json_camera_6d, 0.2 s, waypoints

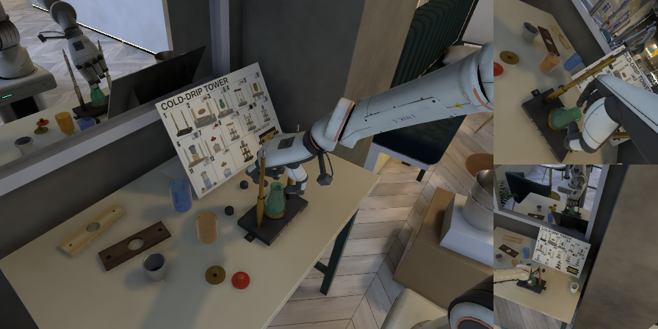R 80 65 848, 4 64 77, -94 -24 25, 26, tips 23 33 155, 23 99 157, 9 62 104, -14 57 91, -31 56 81. Base. Camera 689, 2 -77 -64
{"arm": {"position": [0.080, 0.065, 0.848], "rotation": [-0.342, 0.731, -0.591, -0.939, -0.236, 0.251], "gripper": 0.026, "thumb": [0.023, 0.033, 0.155], "index": [0.023, 0.099, 0.157], "middle": [0.009, 0.062, 0.104], "ring": [-0.014, 0.057, 0.091], "little": [-0.031, 0.056, 0.081]}, "base": [0.000, 0.000, 0.000]}

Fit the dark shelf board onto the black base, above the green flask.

{"arm": {"position": [0.080, 0.037, 0.825], "rotation": [-0.342, 0.731, -0.591, -0.939, -0.236, 0.251], "gripper": 0.026, "thumb": [0.023, 0.033, 0.155], "index": [0.023, 0.100, 0.157], "middle": [0.009, 0.062, 0.105], "ring": [-0.014, 0.057, 0.093], "little": [-0.030, 0.056, 0.082]}, "base": [0.000, 0.000, 0.000]}
